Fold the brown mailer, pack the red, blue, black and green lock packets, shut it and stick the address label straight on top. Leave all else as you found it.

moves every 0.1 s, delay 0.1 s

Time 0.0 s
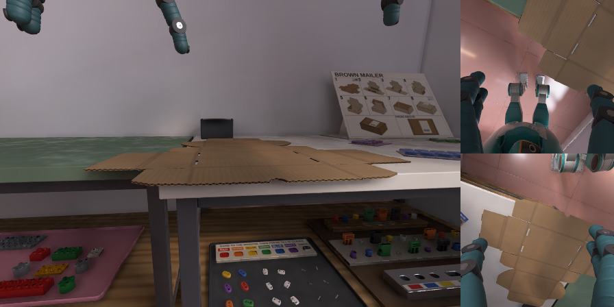C510 R539461314499600501412500452126t500425646i512574647m488574647e607420287 L468473309500600500588500548126t500575645i512426647m488426647e410426264

hold
R500497500e500495496 L500497500
R500491499e499485490 L500491500e500501504
R500484499e498474485 L501483499e500500505
R500477500e496469483 L500477499501500500500e501494504
R501475500e496470485 L500475500e502489502
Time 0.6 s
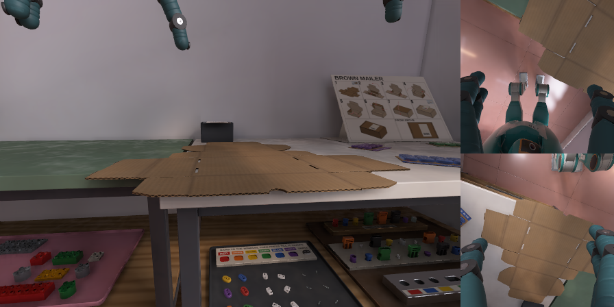C510 R539460313499600501412500452126t500425646i512574647m488574647e607418283 L468472309500600500588500548126t500575645i512426647m488426647e410430265

R500477499501500501500e497472487 L500477500e503487501
R500479500e497473489 L500479500e503486501
R500479500e496472490 L500479500e503485500
R500480500e496472491 L500480500e503485500
R500480500e495471490 L500480500e503485500
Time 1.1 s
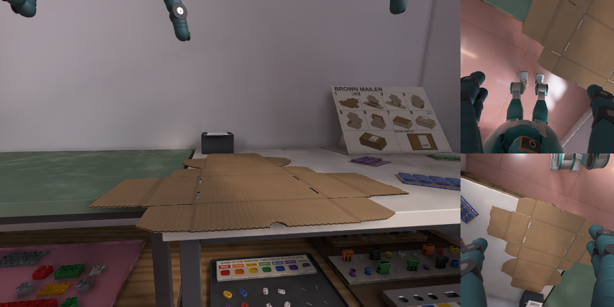C510 R540458312499600502412500452126t500425646i512574647m488574647e605413275 L469470308500600500588500548126t500575645i512426647m488426647e412434264

R500482501499500500500e494471490 L500483501e503487500
R500489501e494472492 L500489501e501490500
Re495482494 L500498501499500500500e500498502
Le501502502
R500501500
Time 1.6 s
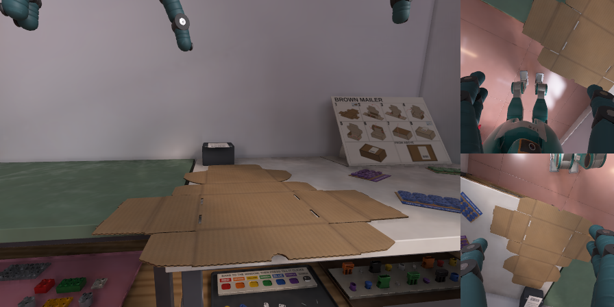C510 R540462312499600501412500452126t500425646i512574647m488574647e603408269 L469474307500600499588500548126t500575645i512426647m488426647e413437263

R500498500500500500500
hold
hold
hold
R500500500
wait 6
L484509507502500499500t500495500i500505500m500505500e487497491
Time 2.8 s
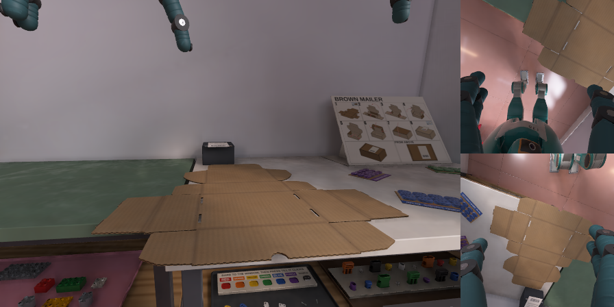C510 R540461312499600501412500452126t500425646i512574647m488574647e603408269 L469473307500600500588500548126t500575645i512426647m488426647e413438264

L467518516505501499500t500488500i500512500m500512500e476493482
L456523521506501498500t500488500i500512500m500512500e471504482
L452525523507501498500t500490500i500511500m500511500e470515484
L450528524507500498500t500493500i500511500m500511500e471521485
L451527524507500498500t500495500i500511500m500511500e475520486
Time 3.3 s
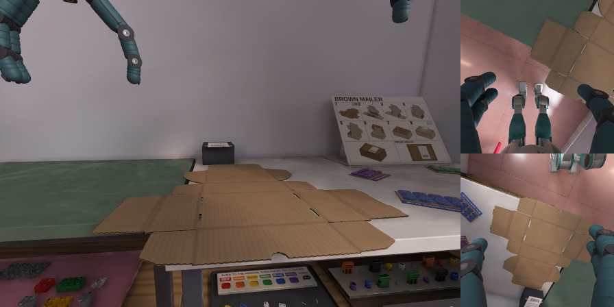C510 R540461312499600501412499452126t500425646i512574647m488574647e603408269 L449484317503600509588493546103t500561646i512441647m488441647e402439257

L451527524507501498500t500495500i500511500m500511500e477523486
Re501502500 L450527524508501498500t500494500i500510500m500510500e480525488
L450528524508500499500t500492500i500504500m500504500
L451525524508500499500t500491500i500503500m500503500
L451527524507501498500t500501500i500502500m500502500
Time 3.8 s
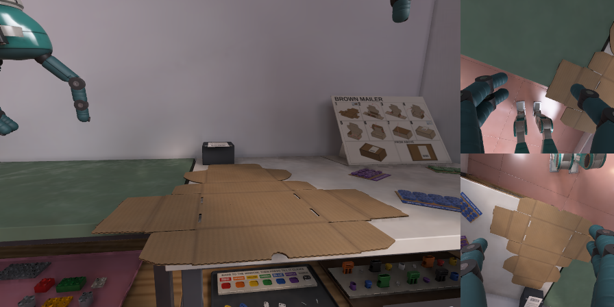C510 R540461312499600501412499452126t500425646i512574647m488574647e603408269 L422499331507597523588484544080t500551646i512454647m488454647e390452250

L453526524507501498500t500492500i500511499m500511499
L458523520506500499500t500497500i500501500m500501500
L467518516505500499500t500496499
L483509509t500492499i500504500m500504500
R500500500 L495503503t500499500i500498500m500498500
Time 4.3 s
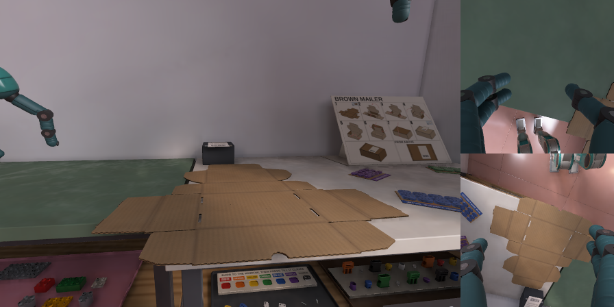C510 R540461312499600501412500452126t500425646i512574647m488574647e603408270 L399512341510594532588476541071t500545646i512458647m488458647e387462248

L500499500501500501500t500501500
hold
hold
hold
R500500501
R501499503500498501500
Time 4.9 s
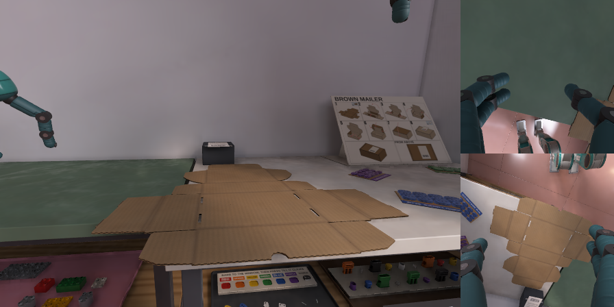C510 R540461312499600501412500452126t500425646i512574647m488574647e603408270 L399512341510594533588477541071t500545646i512456647m488456647e387462248

R501499507501495503500e504504502
R502499511502493505500e507507504
R502498514502491506500e509510508
R503498517502489507500e510513511
R503499521503487507500e512516513
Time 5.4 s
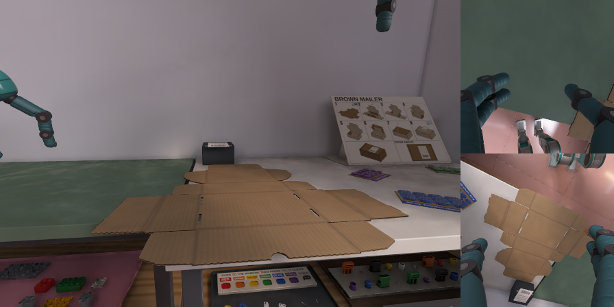C510 R541460317491600502419494442126t500425646i512574647m488574647e606411272 L399512341510594533588477541071t500545646i512456647m488456647e387462248

R503500525504485508500e512519516
R503502527505483509500e513521517
R503504530506481510500e512524519
R502506533507479510500e510526522
R500509534508478509500e508528525
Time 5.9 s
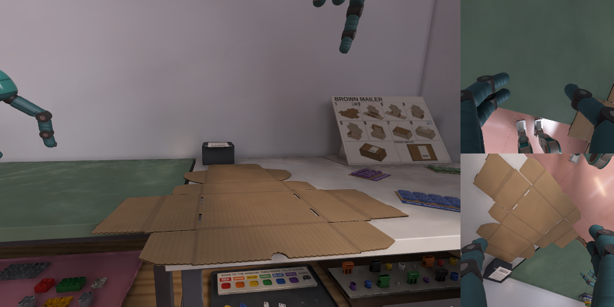C510 R542461333473596505443489418126t500425646i512574647m488574647e613422281 L399512341510594533588477541071t500545646i512456647m488456647e387462248

R497512535509477508500e505530527
R494516537510475508500e501532529 L500501500
R491519537511474507500e497532530
R486522537513473506500e493532530
R481525535514473505500e489532531
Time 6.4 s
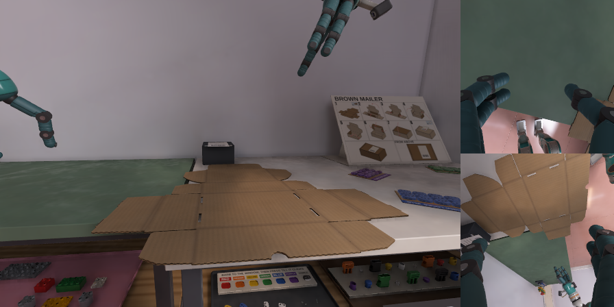C510 R540470352457590505488500401126t500425646i512574647m488574647e614439296 L399512341510594533588477541071t500545646i512456647m488456647e387462248

R476528534514472504500e483529532
R471529531515470503500e478525531
R466530528516469501500e474525530
R462531525516470500500e469524529
R459529521516470499500e467518527
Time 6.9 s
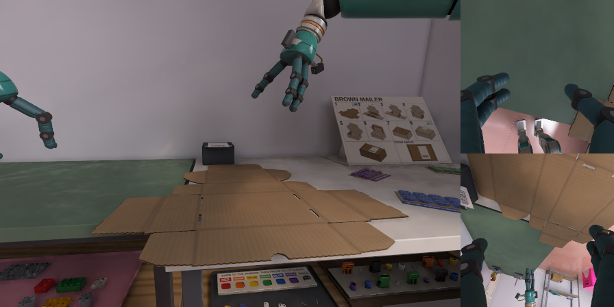C510 R524486370450587502541526413126t500425646i512574647m488574647e604456314 L399512341510594533588477541071t500545646i512456647m488456647e387463248

R456528517517469498500e464517524
R454525513518469498500e462514522
R454524510517469497500e460510519
R454523506517469496500e460508516
R455519504517471496500e460505514
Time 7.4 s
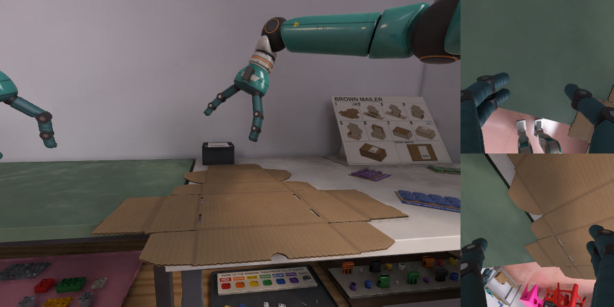C510 R500501378454589500582543462126t500425646i512574647m488574647e583464327 L399512341510594533588477541071t500545646i512456647m488456647e387463248

R458516502516473495500e464503509
R461513500515474495500e465501507
R464511499514475495500e467500505
R467510498513477495500e468499504
R471506498512480496500e473498502
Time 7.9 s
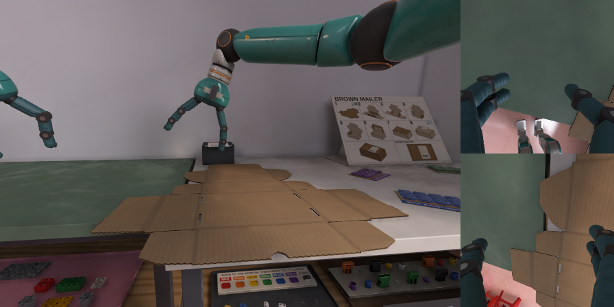C510 R478509378462592504591537519126t500425646i512574647m488574647e562466333 L399512341510594533588477541071t500545646i512456647m488456647e387462248

R476505497510483496500e477498501
R481505497508486496500e481498500
R485502498507489497500
R489501499505492498500
R493502499503496499500
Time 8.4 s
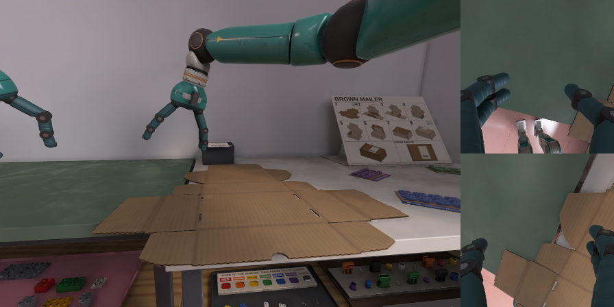C510 R467512377467594509584525549126t500425646i512574647m488574647e550465333 L399512341510594533588477541071t500545646i512456647m488456647e387462248

hold
R500500500500500500500
hold
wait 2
B498499494
R500500500 B494498481
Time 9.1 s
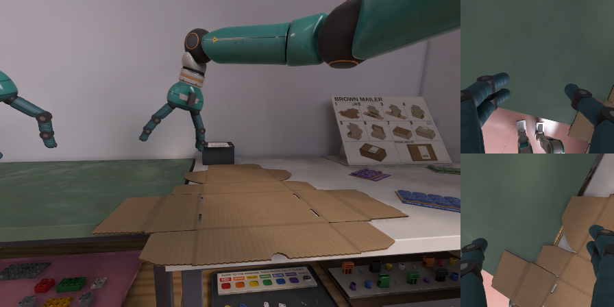C510 R465512377467594510583524551126t500425646i512574647m488574647e548465333 L399512341510594533588477541071t500545646i512456647m488456647e387463248

B488497465
B483495451
B480494441
B478494434
B477494432
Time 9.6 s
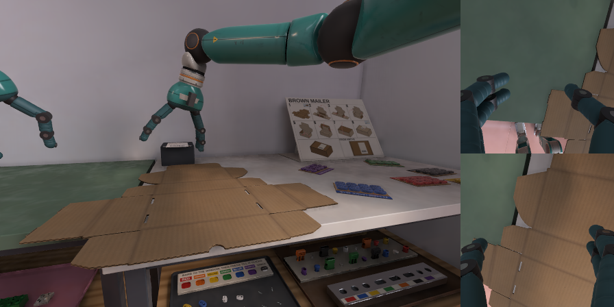C510 R465512377467594510583524551126t500425646i512574647m488574647e544465335 L399512341510594533588477541071t500545646i512456647m488456647e385463246

B478494434
B480494442
B484495452
B489497467
B495499483
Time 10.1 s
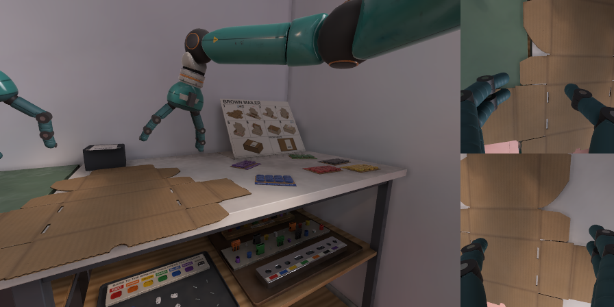C510 R465512377467594510583524551126t500425646i512574647m488574647e546465334 L399512341509594533588477541071t500545646i512456647m488456647e385463247

hold
hold
hold
hold
hold
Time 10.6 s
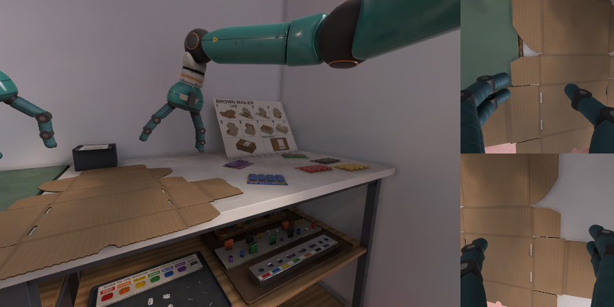C510 R465512377467594510583524551126t500425646i512574647m488574647e548465333 L399512341510594533588477541071t500545646i512456647m488456647e387462248

hold
R500503500t500501500i500499500m500499500 L500503500
R499514501t500509500i500491500m500491500 L499515501
R498528502t500512500i500488500m500488500 L498529502
R496539503t500511500i500489500m500489500 L497539503
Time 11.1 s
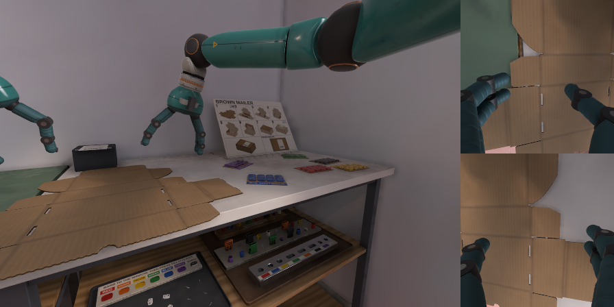C510 R465516377467594510583524551120t500431646i512568647m488568647e548466333 L399516342510594533588477541071t500545646i512456647m488456647e387464248

R496541503500499500500t500508499i500490499m500490499 L497540503
R498532501t500506500i500489500m500489500 L499534502
R500521500t500506500i500489500m500489500 L500523501
R501511500t500506500i500488500m500488500 L500511500
Rt500507500i500496500m500496500
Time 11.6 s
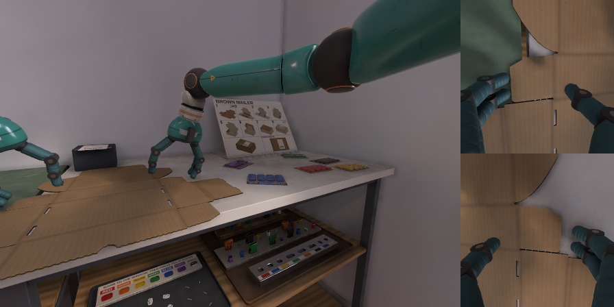C510 R464533378467594510582523552090t500443646i512551647m488551647e546475333 L398534343510594533588477541071t500545646i512456647m488456647e388473249

Rt500508500i500496500m500495500
Rt500509500i500497500
Rt500503500i500493500m500493500
Rt500514499i500484498m500485498
Rt500525496i500478497m500478497
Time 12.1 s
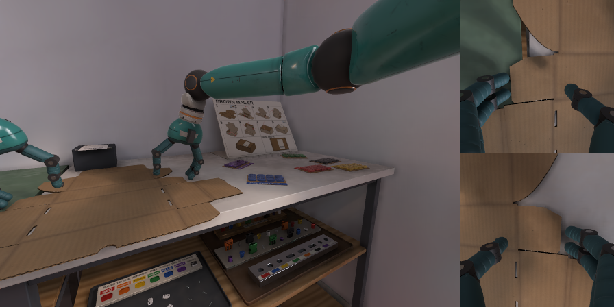C510 R464534378467594510582523552072t500453646i512542647m488542647e546475333 L398534343510594533588477541071t500545646i512456647m488456647e388473249

Rt500498500i500504500m500504500
R499501500t500491500i500512501 L500501500
Rt500487501
R499502500m500506500 L500502501
R499502499 L502502501
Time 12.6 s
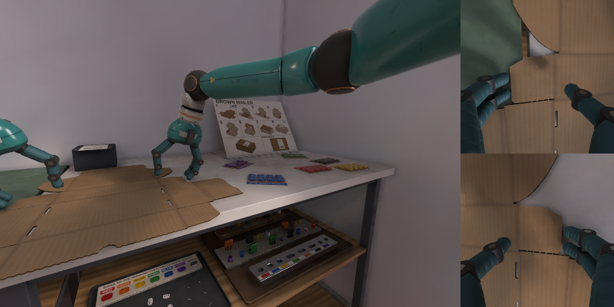C510 R464534378467594510582523552069t500456645i512542646m488542646e546475333 L398534343510594533588477541071t500545646i512456647m488456647e388473249

R497502495m500502500 L507503500
R496502488 L510502496
R499501480 L510500486
R503500475 L507500477500499499500
R505500473m500500501 L506501475
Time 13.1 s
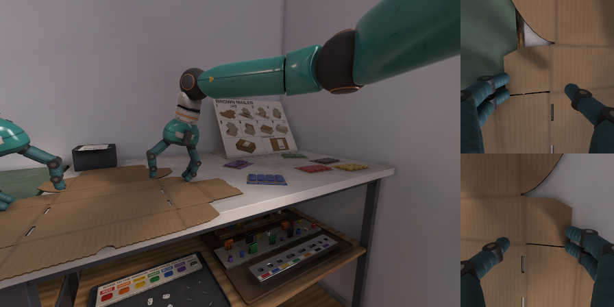C510 R463534372467594510582523552072t500455645i512543646m488544646e548475333 L402534339509594533588477541072t500545646i512456647m488456647e386473247

R503501477 L505503480
R501502488 L504504490
R500503497 L502505498
Rm500497500
hold
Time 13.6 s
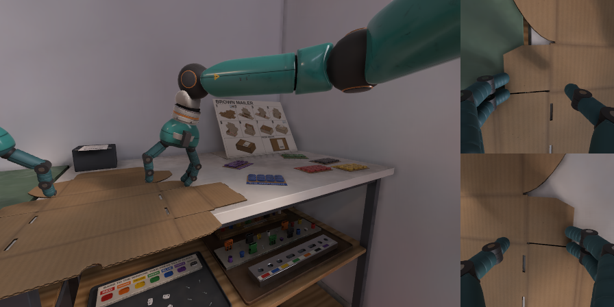C510 R464533365467594511582523552072t500455645i512543646m488546647e553475333 L403534332509594533588477541071t500545646i512456647m488456646e381472241

R499503499m500497500
Rm500496501
R499502500t500498500i500503500m500498501 L501503500t500502500i500498500m500498501
R499498500499500500500 L500499500499500499500m500497501
R497491500499500499500t500498500 L501491499499502501500t500502500i500498500
R492478499500500497500m500499500 L505478496501506503500m500497500
R481475496500502493500t500493500i500506500m500507500 L512474491501512506500t500494494i500507492m500507493
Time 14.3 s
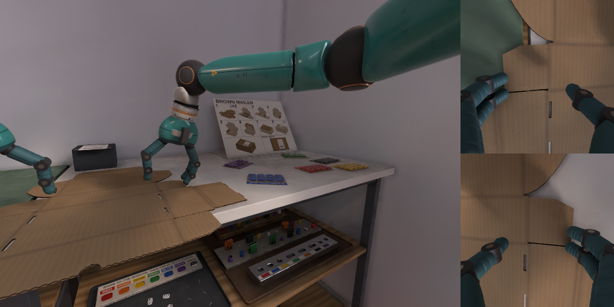C510 R463531365469595510583522552075t500453645i512546646m488544647e552474333 L404531332508594532590479539075t500546646i512455647m488454647e382471241

R464488491500504486500t500486500i500514500m500515499 L520485483501520510500t500490489i500512486m500511488
R454502488500504482500t500487500m500514499 L525498478501525513500t500487485i500512485m500513485
R458512489500503485500 L527503476501527514500t500490489i500509491m500511490
R470517492500502490500m500504500 L529502475500529514500t500493494i500503496m500504495
R485520497 L530501476499529515500i500503499m500503498
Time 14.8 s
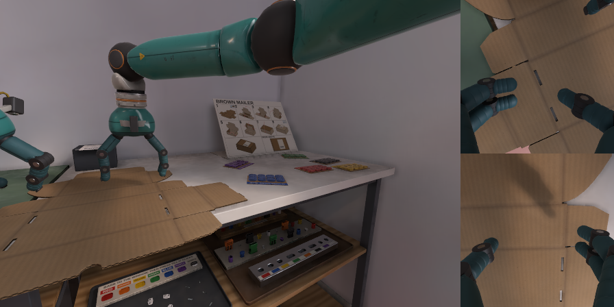C510 R445530359494599509588501547102t500440646i512559646m488559646e520469327 L417526321501595532600499497045t500531630i512470631m488470632e380466238

R493517500501501499500 L529501476498528515500t500500504i500504499m500501499
R498511501 L529503475498528514500t500508507i500501500
L529502475497529514500t500501499m500501500e506492509
L529502475497529515500t500498496e508491512
L529502476496529515500t500496496i500503499m500503499e512492516
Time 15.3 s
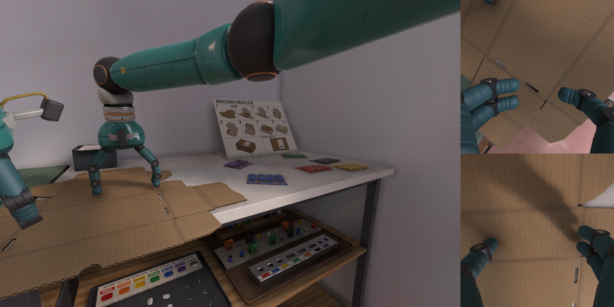C510 R442536359497599509589499546104t500439645i512559646m488560647e511472322 L432527307492595531580525445044t500532632i512472631m488471631e381463240

L530504475495528514500t500502499i500501500m500501500e512493517
L530507476495525512500t500499499i500499500
L527516478497516508500
L521518484499507503500t500498500i500499500
L511512491499502501500
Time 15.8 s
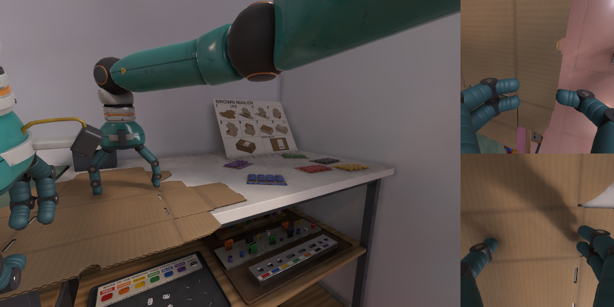C510 R442536359496599509589499546104t500439645i512559646m488560647e511472322 L447532295484594530544534417041t500530629i512472630m488472630e388461249

hold
hold
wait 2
R500501500
R500503500
R500506500
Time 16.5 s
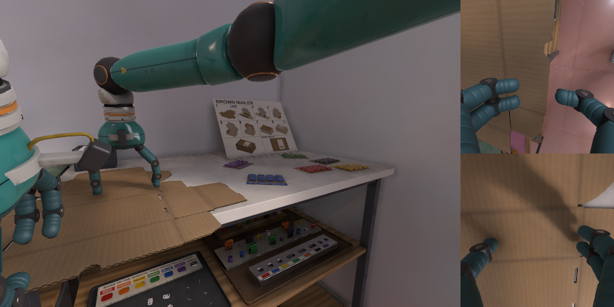C510 R442536359496599509589499546104t500439645i512559646m488560647e511472322 L449534293484594530543534416040t500529630i512472630m488472630e390463251

R500507500
R500508500
R500509500
R500510500m500499500
Rt500499500
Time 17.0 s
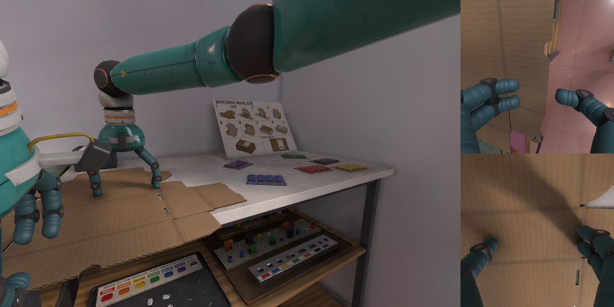C510 R441537359496599510589499546104t500440645i512559646m488561646e511473322 L449534293484594530543534416040t500529630i512472630m488472630e389463251

hold
Rm500497501
hold
L499505501501500500500
R501511500t500498500 L498520502504500502500
Rm500496502 L497530504506500503500
Rt500498501 L495523510
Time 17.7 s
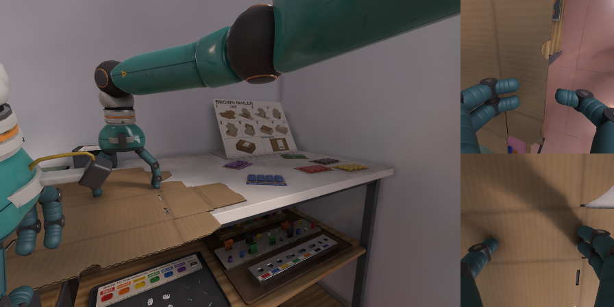C510 R441537359496599509589500546104t500439645i512559646m488561646e511473322 L449539294482593533542538418040t500529630i512472630m488472630e390466252

L492511515500500500500
R500511500 L491503518495500498500
R500511500 L490498517490500495500m500499501
Rt500499500 L492492513485500492500m500498502
Rm500496501 L494483509484500491500i500499502
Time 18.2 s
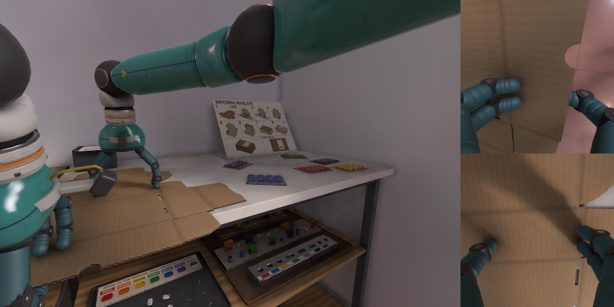C510 R442537359496599509589499546104t500439646i512559646m488560647e511473322 L445542301486596526544530415040t500530630i512473630m488474629e389469252

L496471508t500499499m500498501
R500510500 L496463510t500498499m500498501
L494456513501500501500m500499500e502472499
L492452516502500501500t500498499i500500499
L489452521502500501500m500501500
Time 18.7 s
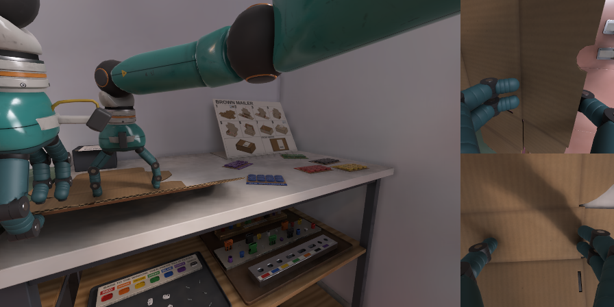C510 R442537359496599509589499546104t500439646i512559646m488560647e511473322 L442524306491598517545519413041t500530630i512472631m488471631e389458251

Rt500499499 L487456525t500498499
L485459530t500498499
L484464533
L484471532t500498499
L486480527
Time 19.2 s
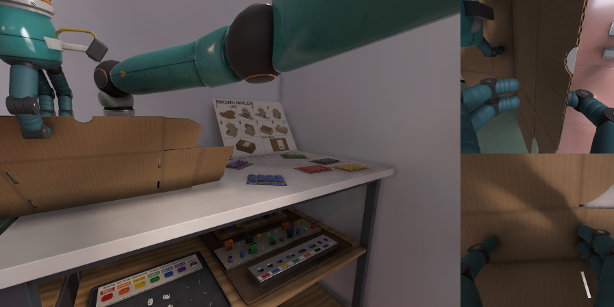C510 R442537359496599510589499546104t500438645i512559646m488560646e511473322 L435501321491598518545520413040t500529630i512472630m488472631e393448252

Rt500500501 L492490515
hold
hold
Rm500496502
hold
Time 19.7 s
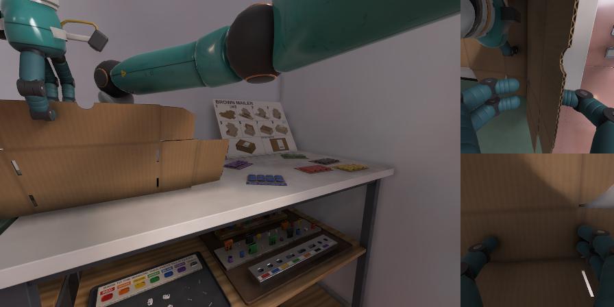C510 R442537359496599510589499546104t500439645i512559646m488560646e511473322 L432497326490598518545520413040t500529629i512472630m488472631e396446254

hold
L499501502
Rm500495501
R500511500 L499501502t500499500
Rt500501500
hold
L501505497
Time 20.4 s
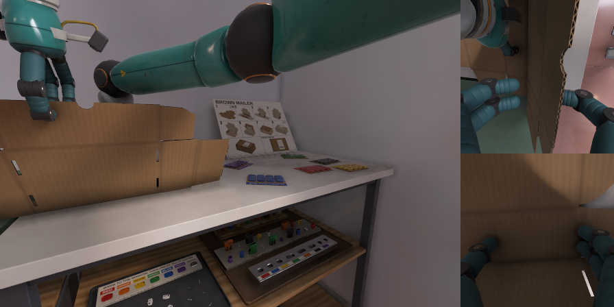C510 R441537359496599510589499546104t500439645i512559646m488561647e511473322 L432497326490598518545520413040t500529629i512472630m488472631e396447255

L508515483
L514526471t500499500
L517537465t500501500e487511490
R501509500t500498501i500503500m500497501 L517542466t500501500e489513492
R502502500 L514540473499500499500e493514496
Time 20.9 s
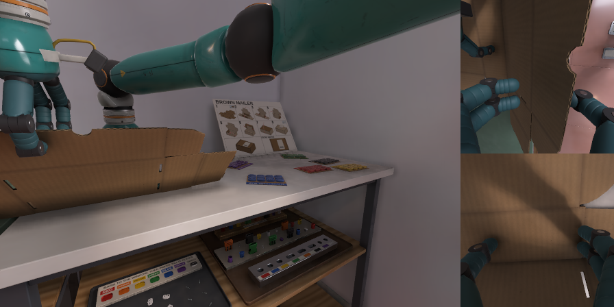C510 R441537359496599510589499546104t500439645i512560646m488561647e511473322 L438510313490598518545521413040t500529629i512472630m488472631e391450251

R502493499499500499500t500497501i500502500 L509532482
R501478495498500499500t500498500m500499501 L504517491
R502469486497500498500t500495500i500505500m500507500 L502508496499500500500
R507477469494500497500t500496499m500508499 L503514496
R512493459492499497500m500507499 L503525494499500499500
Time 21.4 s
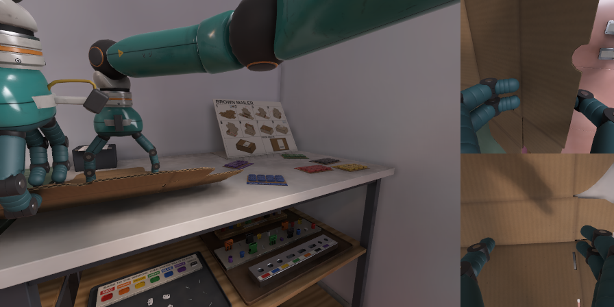C510 R443528354499600506589499546113t500434646i512565647m488562648e512468322 L442522306491598517545520413040t500529629i512472630m488472631e389455250

R515511462 L503529494
R514523471498500499500 L502528495500500500500
R508525485 L502525496
R503520496 L502519498501500501500
R500511499 L500511499
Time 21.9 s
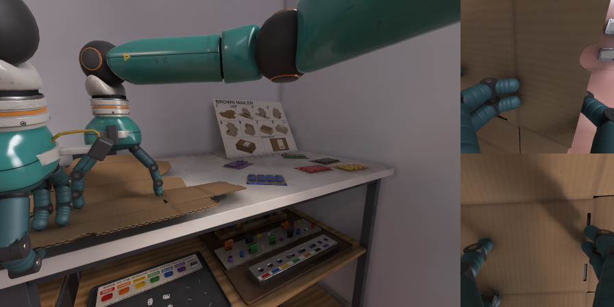C510 R448535339501600500588499547118t500432645i512567646m488567647e521472327 L444536303491598517545519413040t500530629i512472630m488472631e389463251

R500505500
Lt500499500
L500499501
R500504500
R500507500t500499501
R500510500m500499500
